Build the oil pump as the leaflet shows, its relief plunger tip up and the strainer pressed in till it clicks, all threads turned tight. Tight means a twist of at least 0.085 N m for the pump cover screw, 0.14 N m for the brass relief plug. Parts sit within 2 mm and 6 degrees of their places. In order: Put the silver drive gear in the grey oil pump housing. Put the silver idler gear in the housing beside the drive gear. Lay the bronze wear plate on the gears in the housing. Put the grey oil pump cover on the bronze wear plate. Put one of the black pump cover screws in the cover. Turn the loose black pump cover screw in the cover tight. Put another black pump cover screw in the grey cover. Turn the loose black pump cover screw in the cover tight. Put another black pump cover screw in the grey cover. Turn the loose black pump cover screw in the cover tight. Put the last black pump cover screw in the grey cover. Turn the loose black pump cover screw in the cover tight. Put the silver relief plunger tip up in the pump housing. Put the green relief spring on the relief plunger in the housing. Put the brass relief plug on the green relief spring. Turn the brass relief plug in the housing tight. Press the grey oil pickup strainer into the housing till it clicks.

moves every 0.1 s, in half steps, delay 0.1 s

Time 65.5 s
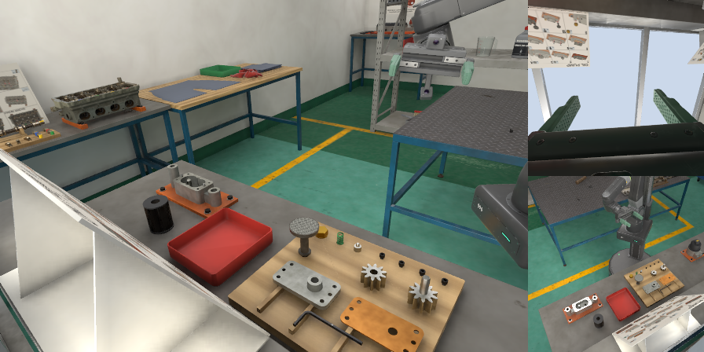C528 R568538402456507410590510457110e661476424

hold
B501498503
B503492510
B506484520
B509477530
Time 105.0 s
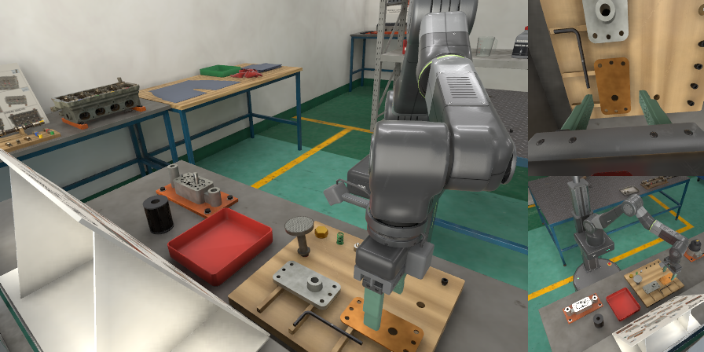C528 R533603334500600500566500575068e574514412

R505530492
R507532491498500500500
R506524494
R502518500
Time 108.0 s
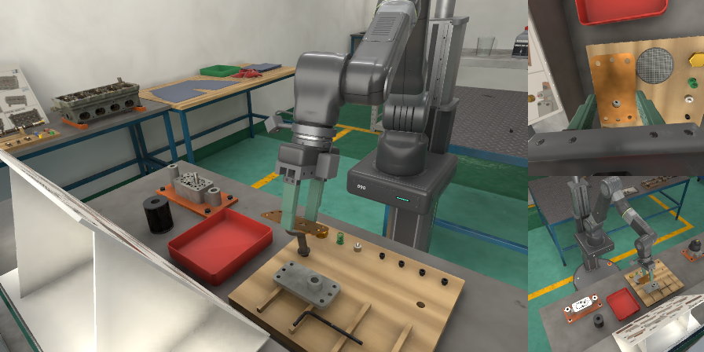C528 R502586369476592470561538569057e571489447

R421490598499502512500
R423492598505502510500
R423492600507504508500
R425494600510504503500
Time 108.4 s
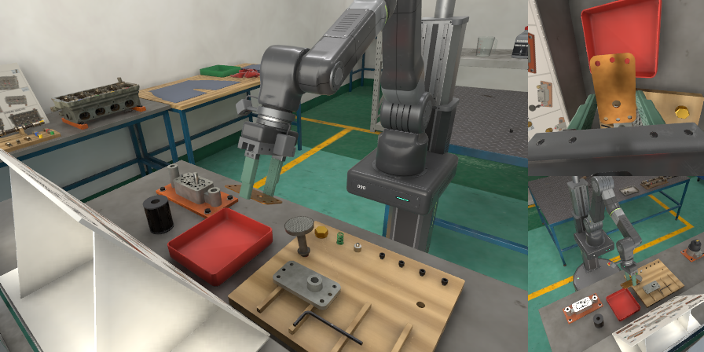C528 R485584390469591472559542569057e567486456

R425496602512502499500
R425498600516502495500
R427500602517502491500
R429502602517502487500
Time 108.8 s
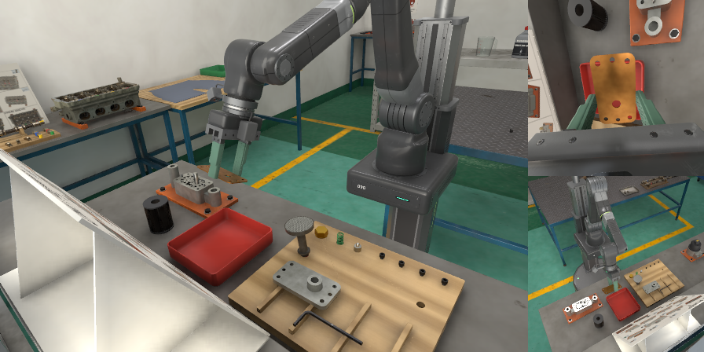C528 R468584412472594482562532572057e558488460

R429504602517500483500
R431508601518500479500
R435512599518500475500
R446520584514500475500
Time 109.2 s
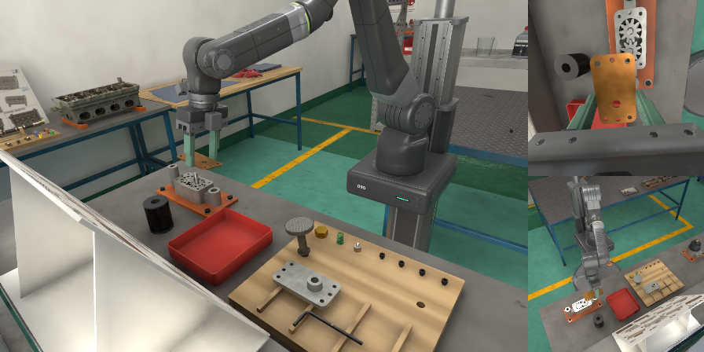C528 R452586434488599495565512575057e542495463

R457528567510500479500
R475534542507500485500
R490536521
R498530506502500498500
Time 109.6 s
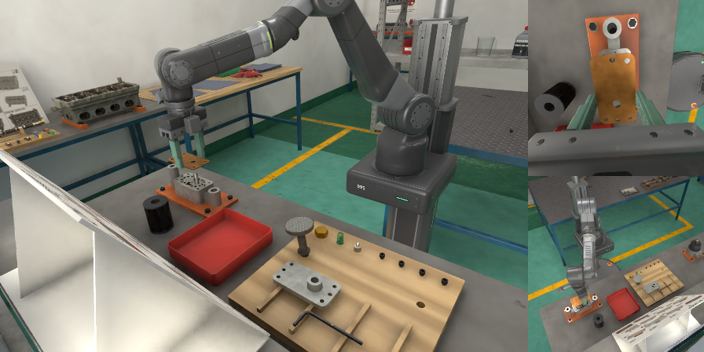C528 R445594445500600500566500575057e531504463

R502520502
R504510500
hold
hold
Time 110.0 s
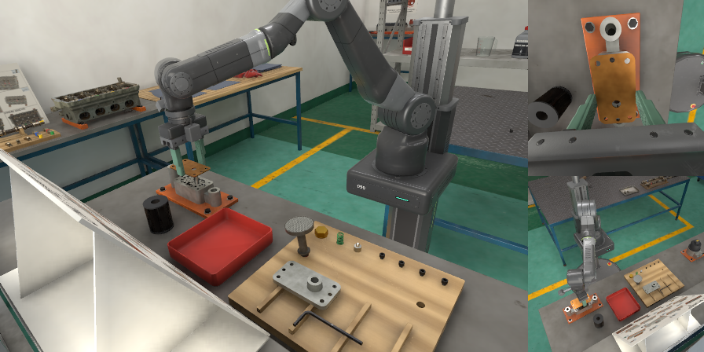C528 R446597445500600500566500575057e530505463

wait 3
R504498500
hold
R504496498
R504496500
hold
hold
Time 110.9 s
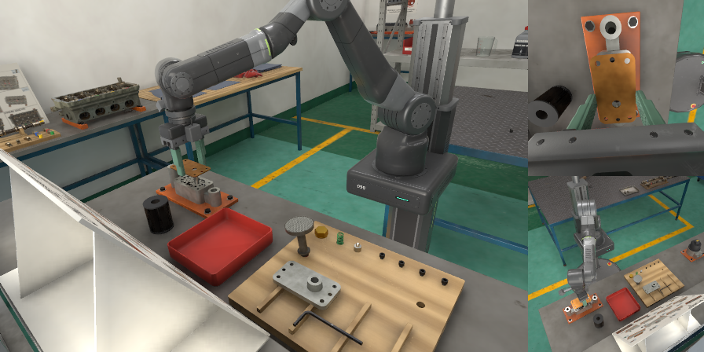C528 R446597445500600500566499575057e530504463

R502500500498502500500
R502504500
R502506502498500500500
R504506502498500502500
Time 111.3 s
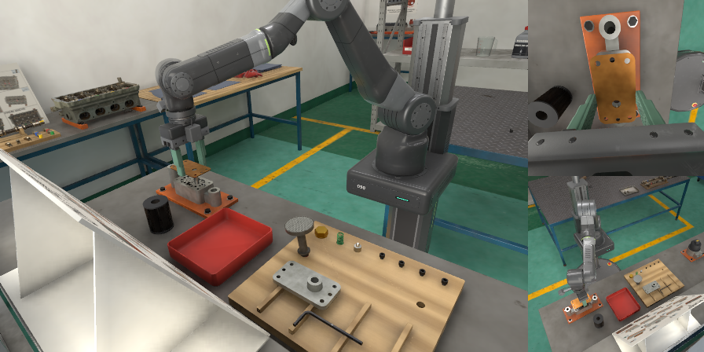C528 R446598445501600499566500575057e530505463

R504506502
R502506500
R502508500
R502508500
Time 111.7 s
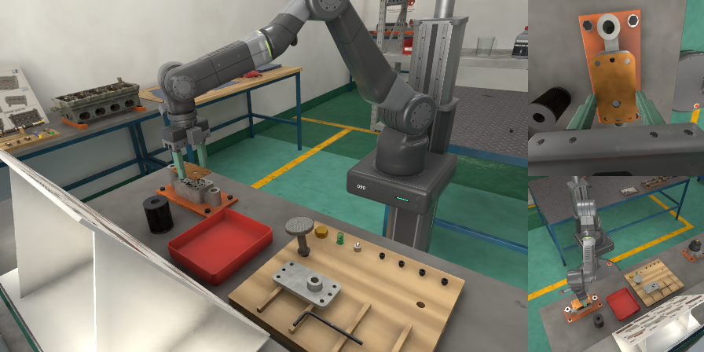C528 R446600445500600499567501575057e529505463

R504508502
R504508502
R502508500
R502508500
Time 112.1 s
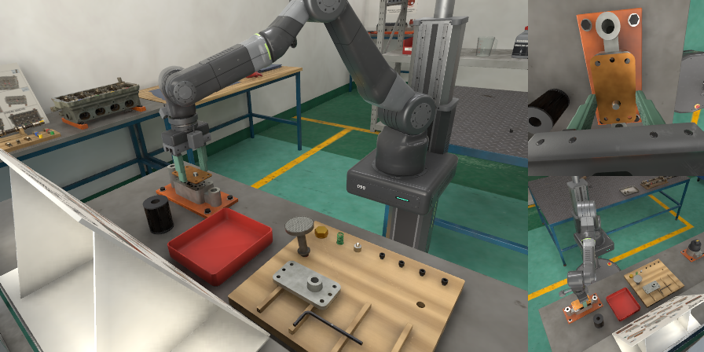C528 R446602445500600499567501575057e529506463

R502506500
R502506500
R502508500
R504508500
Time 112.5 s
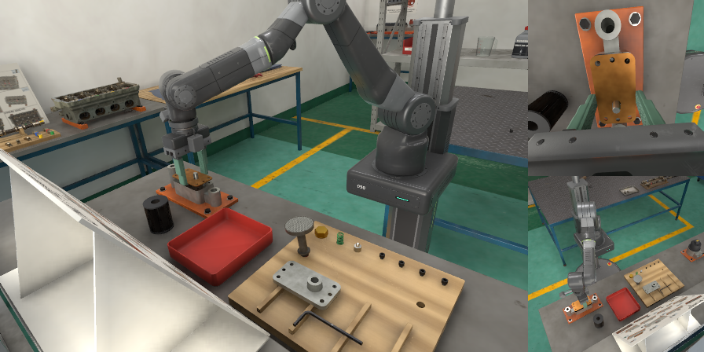C528 R446605445500600499567501575057e528506462

R504506500
R502504502
hold
hold
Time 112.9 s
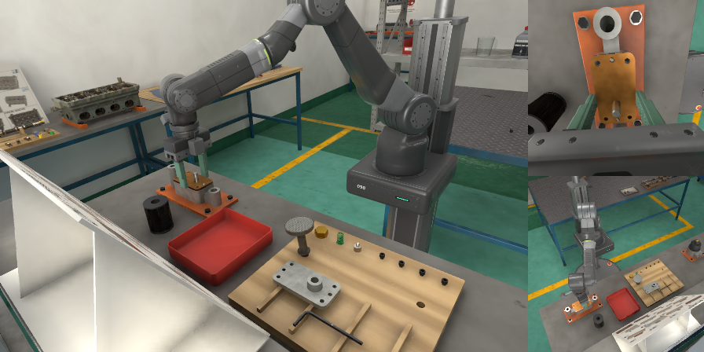C528 R446606445500600499566501575057e528507462

R504498500
hold
R504498500500500500510
hold
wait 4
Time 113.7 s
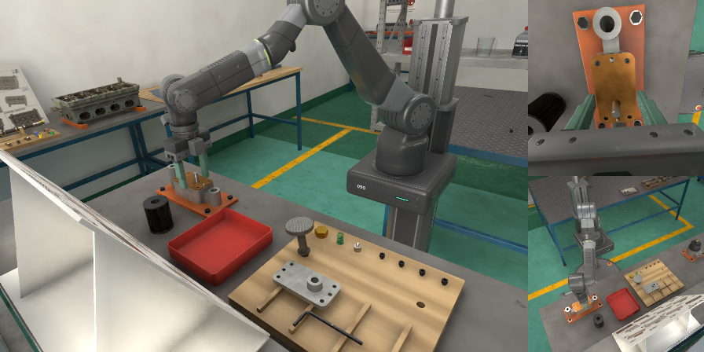C528 R446606445500600499566501575067e528507462

hold
hold
R502482500
R504466496498500502503
R514460479497500510500
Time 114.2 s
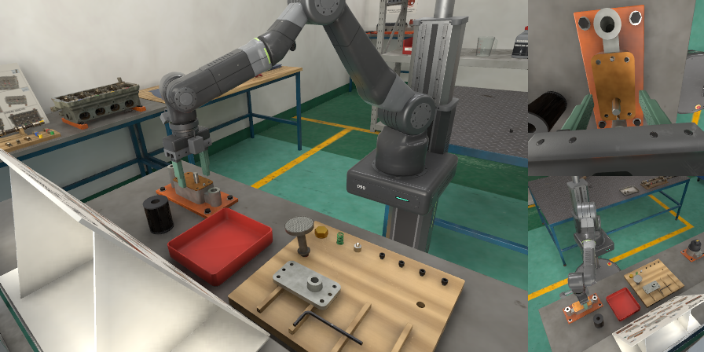C528 R446604445500600498566501575067e528506462

R527462456494500521500
R543464429488500529500
R553468408484500533500
R561472399482500531500
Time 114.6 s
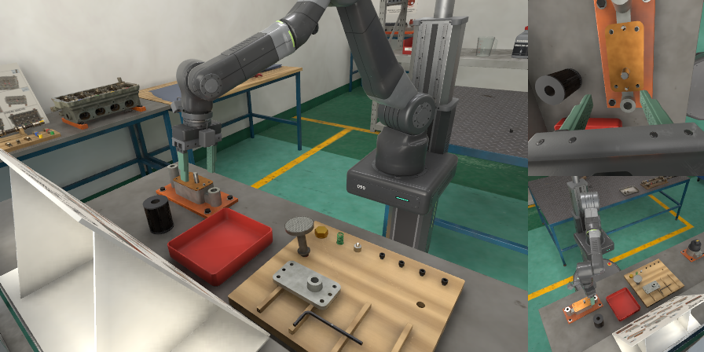C528 R452596433483598492565518574070e539498462

R564476397482498525500
R566478397481498519500
R567482399483498511500
R569484401486498503500
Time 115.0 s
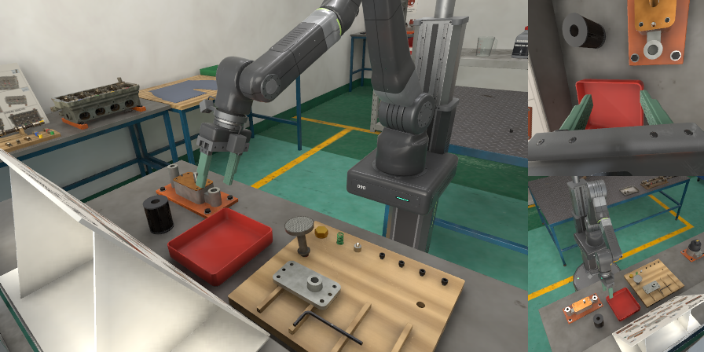C528 R468591407466591477559540570070e557489458

R571484400492498497500
R573488400497498490500
R573490402501498486500
R573494402506498479500
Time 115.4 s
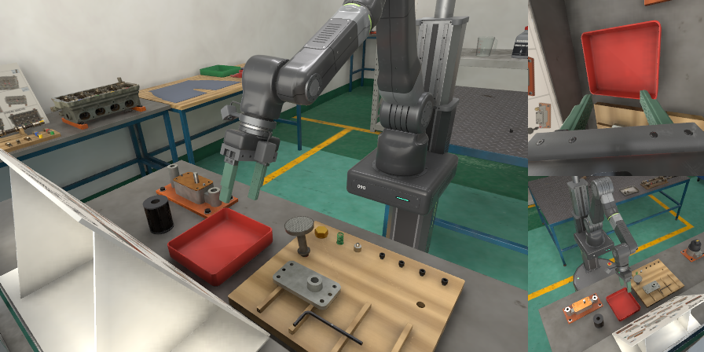C528 R484589385471592475561538570070e563490450

R575496404512498475500
R577502406520498472500
R576510412524498472500
R563526429524500476500
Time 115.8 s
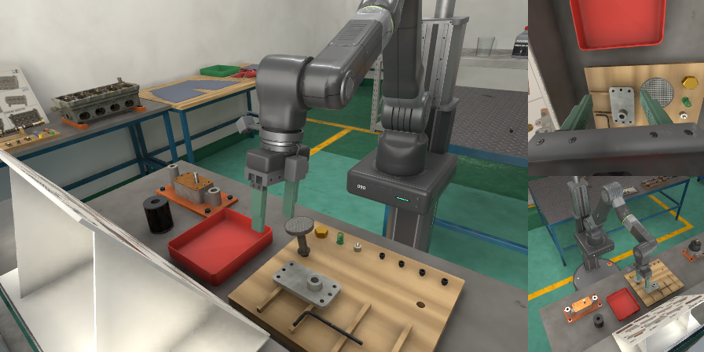C528 R500589364490599488565515574070e563498435

R546538448523500480500
R526542472515500489500
R511540491506500496500
R504530500
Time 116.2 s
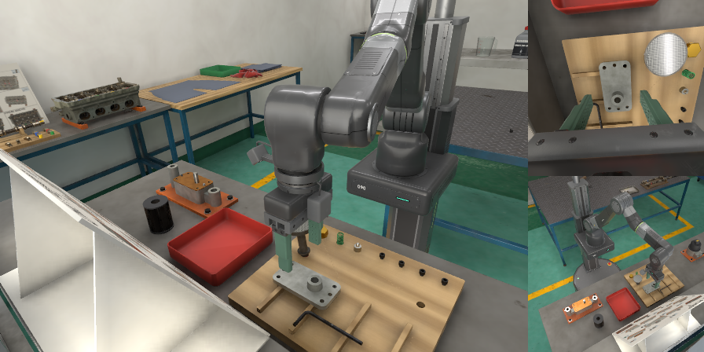C528 R507598356500600500566500575070e561507424

R502522502
R500512502
hold
hold
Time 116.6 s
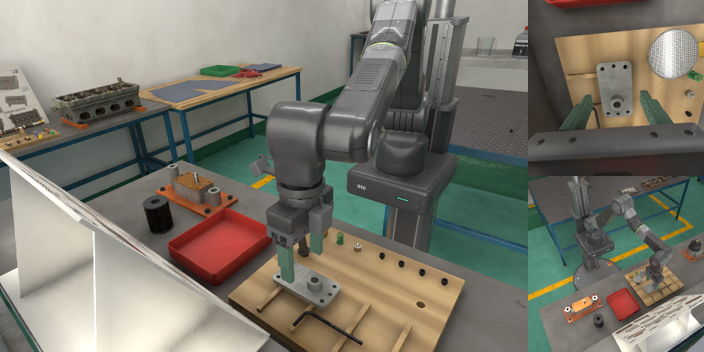C528 R507602356500600500566500575070e561508423

hold
hold
hold
R498498504
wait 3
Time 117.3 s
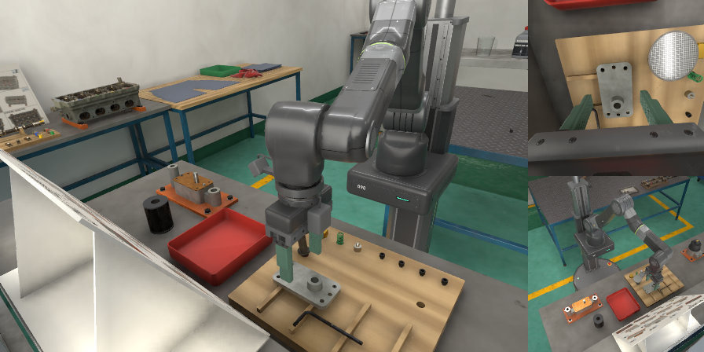C528 R506602357500600500566500575070e561508423

R504514498
R508528495
R508532495
R506524498
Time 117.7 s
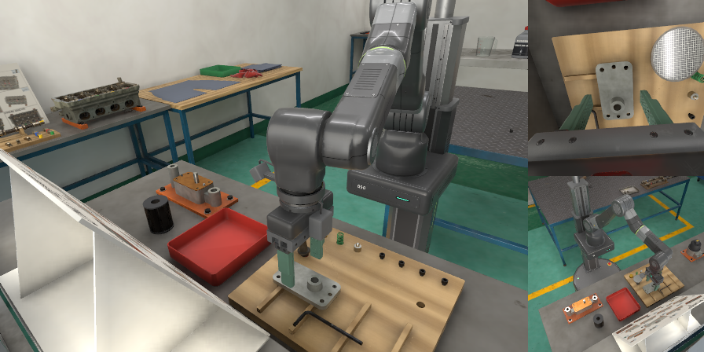C528 R507606356500600500566500575070e561510422

R504518500
R502514502
R500512502
R500508502
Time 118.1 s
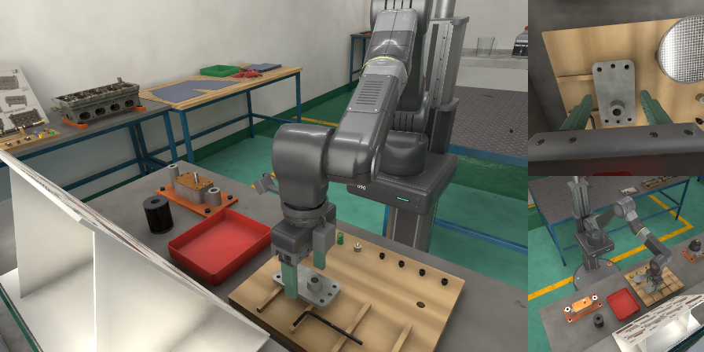C528 R508610355500600500566500575070e560511420

R500506502
R500504502
hold
R500500502498500500479
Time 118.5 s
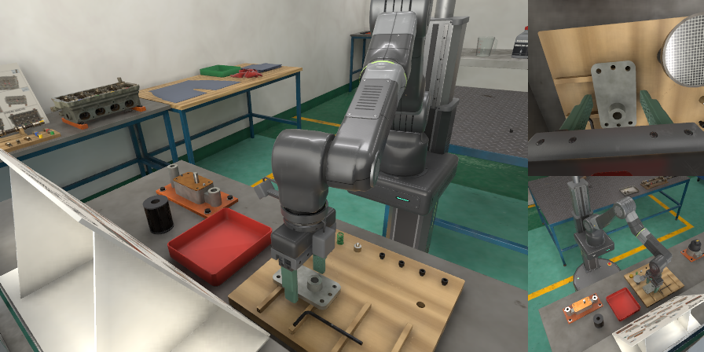C528 R508611355500600500566500575070e560512420

hold
hold
hold
hold
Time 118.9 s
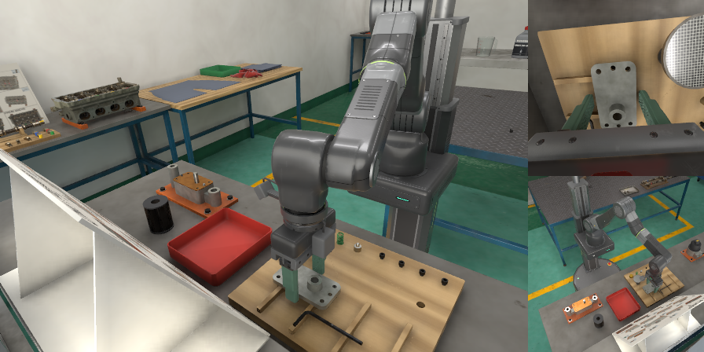C528 R508612355500600499566501575058e560512420

hold
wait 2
R500482502
R500464502
R498444504
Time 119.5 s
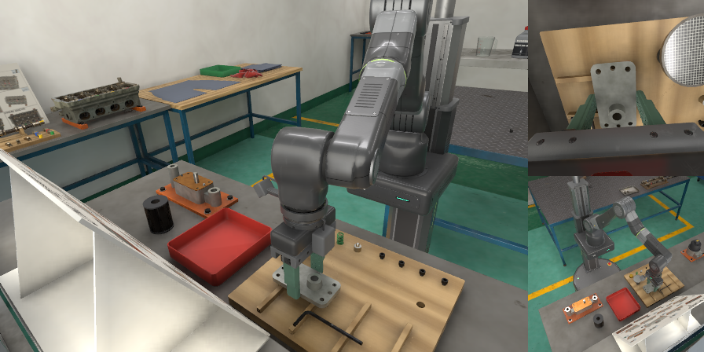C528 R508608355500600499566501575057e561510421

R495432510498500502500
R478422528489500509500
R461418547479500514500
R445434570475500520500
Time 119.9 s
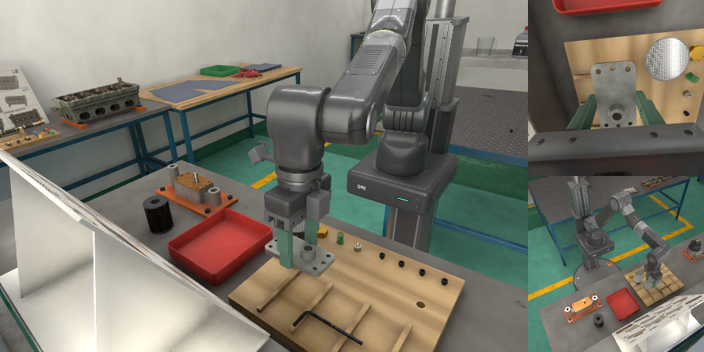C528 R503592361494599491566511575057e563501432

R432456583476500524500
R427474592480500526500
R427482594486502525500
R429488596490502523500
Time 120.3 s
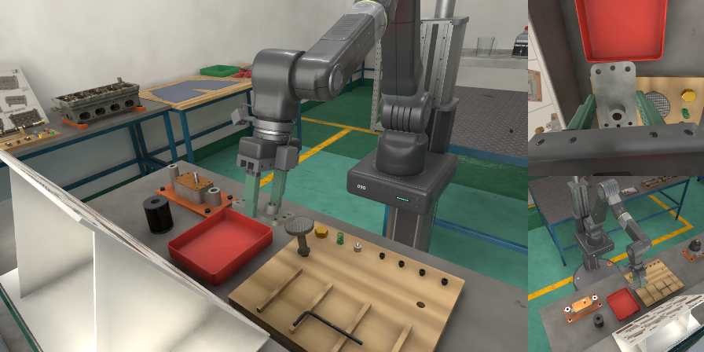C528 R487586380476594476562534571057e564490449

R429492598495502518500
R431496599501502514500
R431500599505502510500
R433502599510502503500
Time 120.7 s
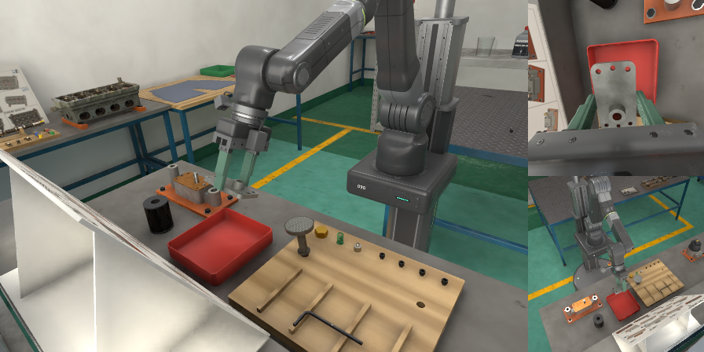C528 R472585401466591475558541570057e561488458

R435502599514502495500
R437504601515504489500
R440508603517502485500
R440510603518500477500
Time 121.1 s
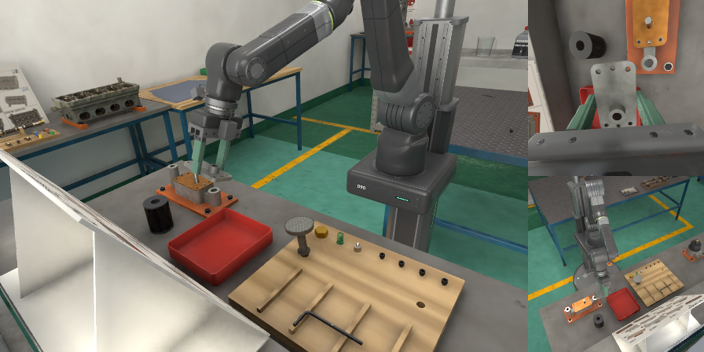C528 R457587423472595486562529573057e551491462

R443512599518500473500
R450516586516500471500
R461518571514502473500
R476522550508500479500
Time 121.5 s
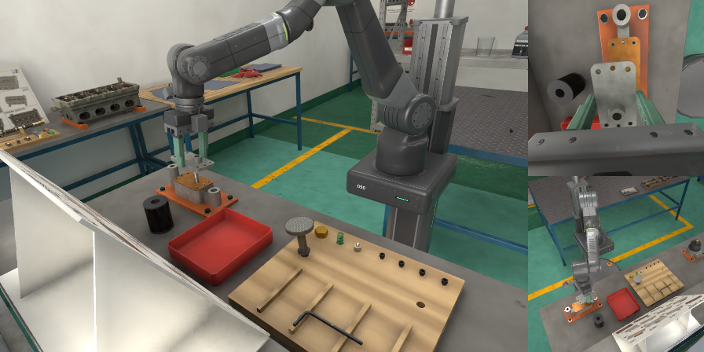C528 R446591442494600498566506575057e535500464

R486524531505500486500
R495522514
R500518504
R504508500
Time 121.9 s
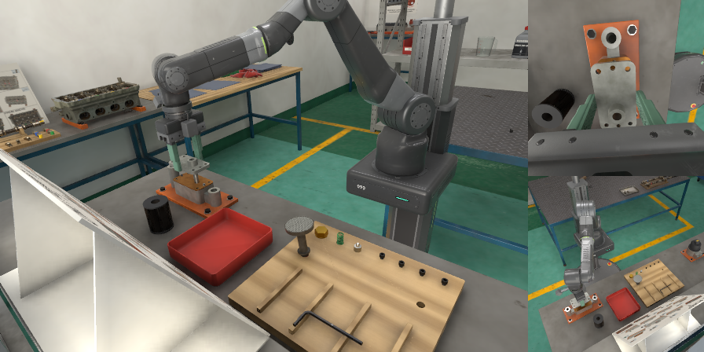C528 R444595447500600500566500575057e529505464

hold
R502498500
hold
hold
hold
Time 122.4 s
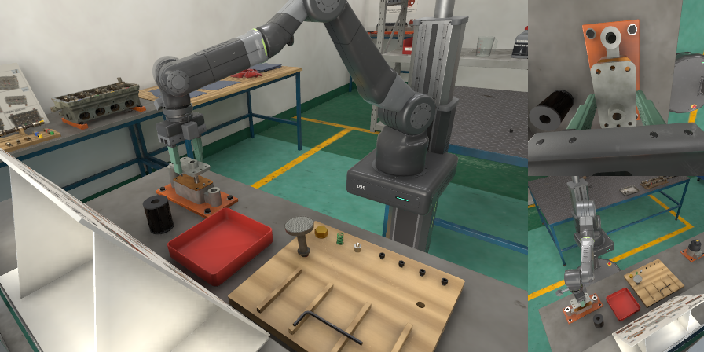C528 R444596447500600500566500575057e529505464

R504496500
R506496498
hold
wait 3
R502502502
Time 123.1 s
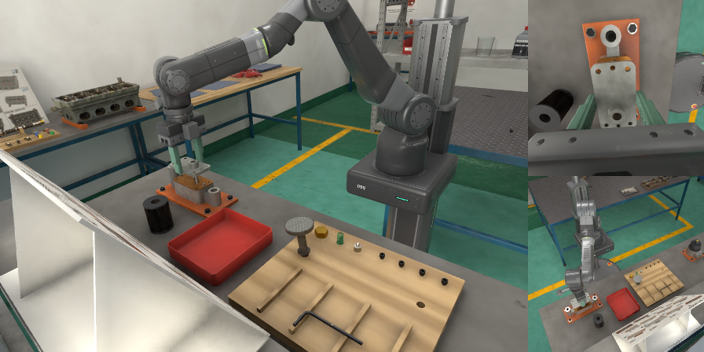C528 R444596446500600500566500575057e529505464

R502504502
R502504502
R502504502
R502508500
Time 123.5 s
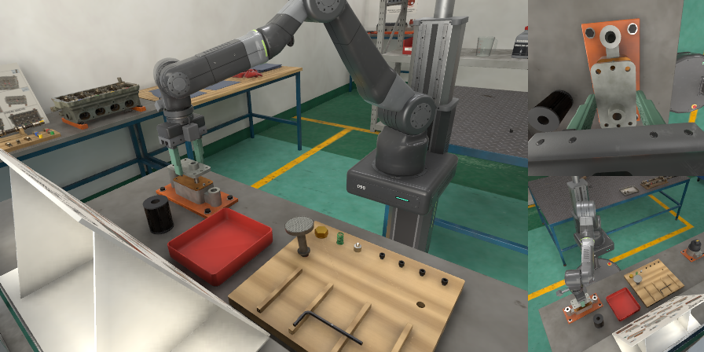C528 R444598447500600500566500575057e529505464

R504508500
R504508500
R504506500
R502508500
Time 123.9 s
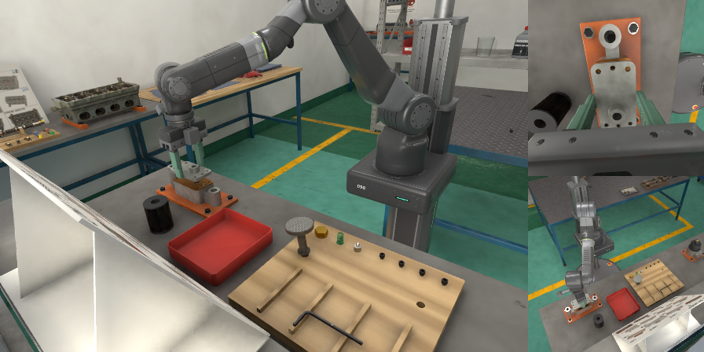C528 R444600446500600500566500575057e528506463

R502508500
R502508502
R504508502
R504508500
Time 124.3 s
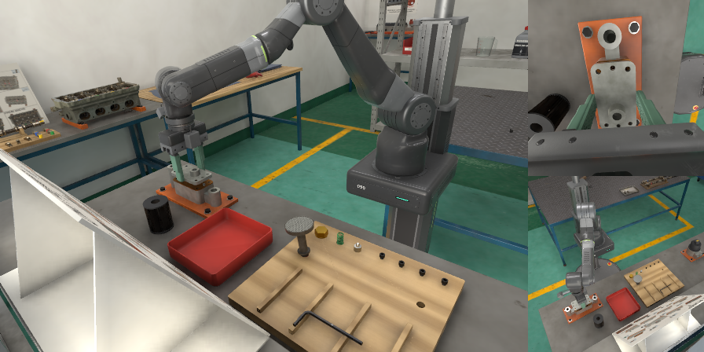C528 R444603447500600500566500575057e527507463

R502508500
R502508500
R502506500
R504504500
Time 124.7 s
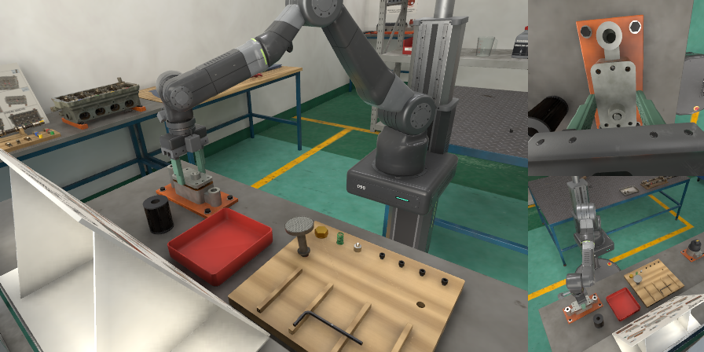C528 R444605446500600500566500575057e527507463

hold
R502500500
hold
hold
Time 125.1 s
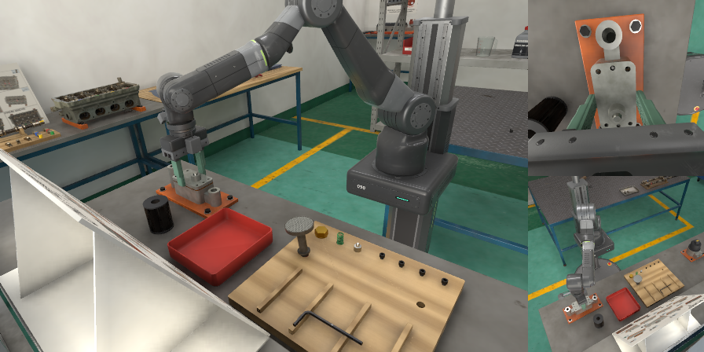C528 R444606446500600500566500575057e526508463

hold
R504498502500500500510
hold
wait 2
R502498500
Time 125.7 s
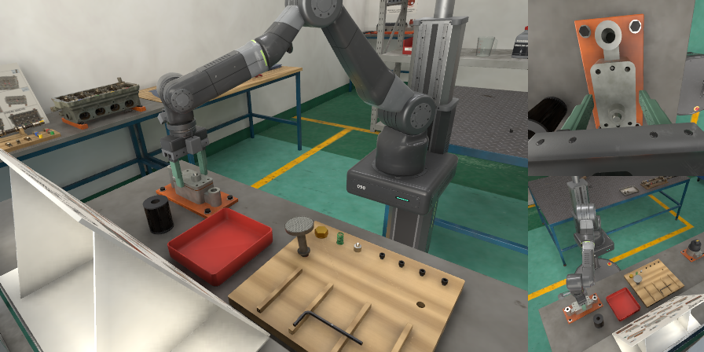C528 R444606447500600500566500575067e526508463

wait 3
R502482500
R504464498500498500460
R510448493498494504460
R519444481497488510460
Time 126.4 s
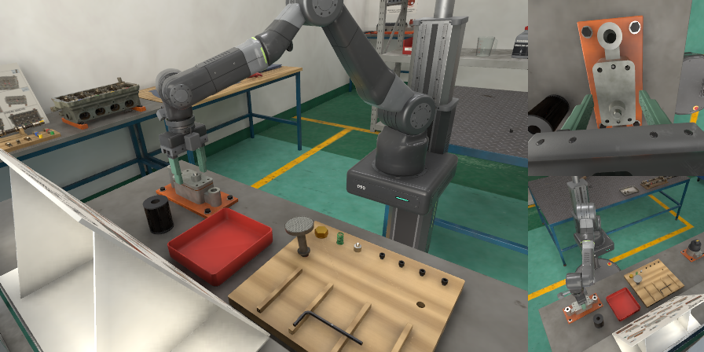C528 R444601446500600500565500576067e529505463

R541448457494474521500
R563460433492458529500
R576472418492450533471
R580482416492448531500
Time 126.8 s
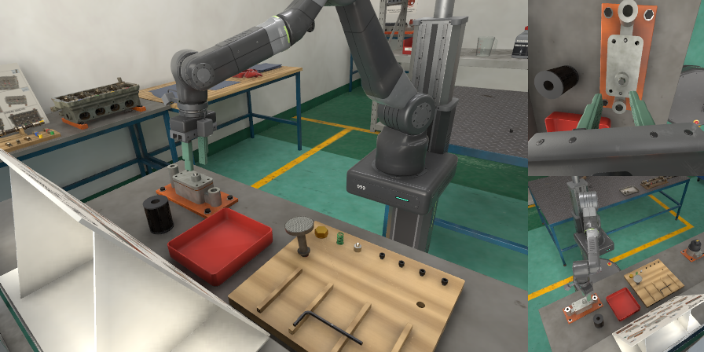C528 R452592437487599494549512586029e541496463

R584488417494450527500
R586492419496450522500
R588494421497452518500
R590496423501452516500
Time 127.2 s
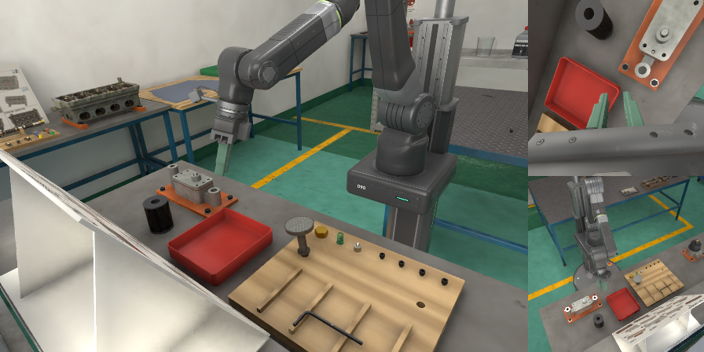C528 R472589417470593480504522597021e562486463

R595498425503452512500
R597500427505454508500
R597500430508454503500
R599502434512452501500
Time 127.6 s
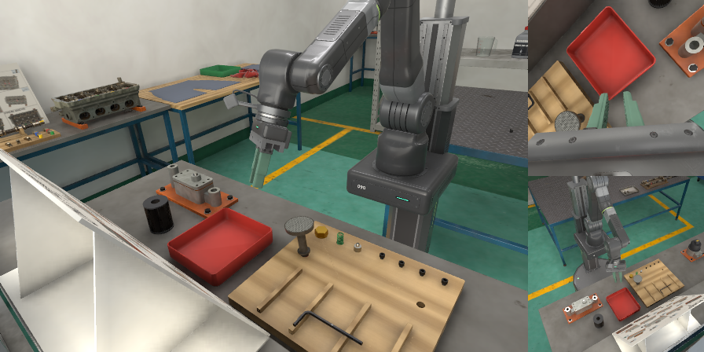C528 R490589402470592473472518594021e570484462

R601504436514452499500
R604506438518454495500
R606508440521454492500
R606512442523452490500
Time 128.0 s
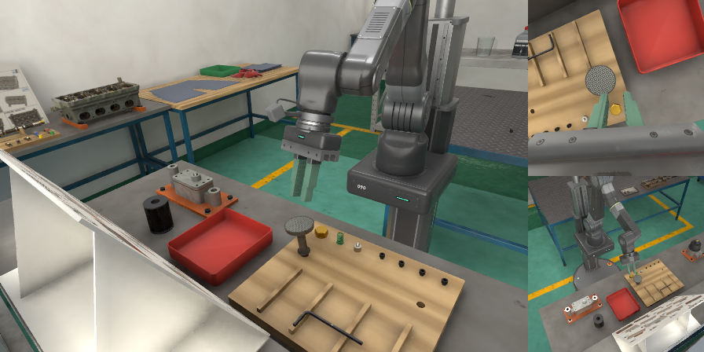C528 R515590386481595476437507577021e578484456

R606516448525452488500
R603520452527452488500
R589530463527458488500
R570538473523468488500
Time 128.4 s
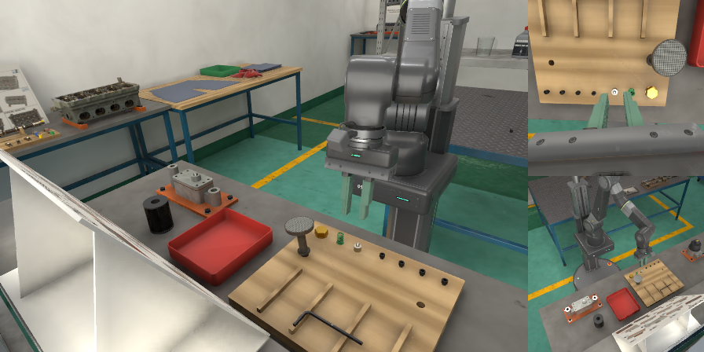C528 R538594374494599491414500551021e582488445

R541540485513482491500
R518538495506492496500
R504530502
R502522502
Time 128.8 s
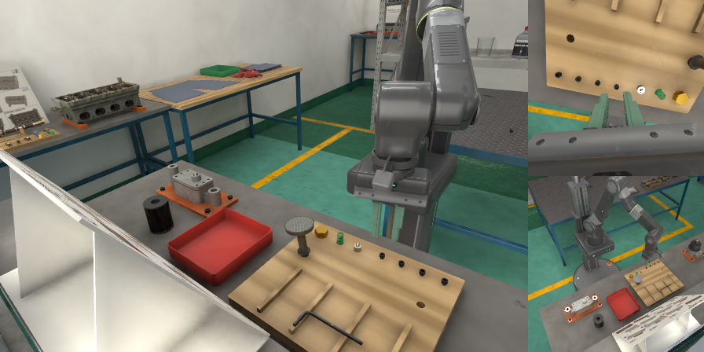C528 R546603371500600500408500539021e582492437

R500510502500500500500
hold
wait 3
R498498504
hold
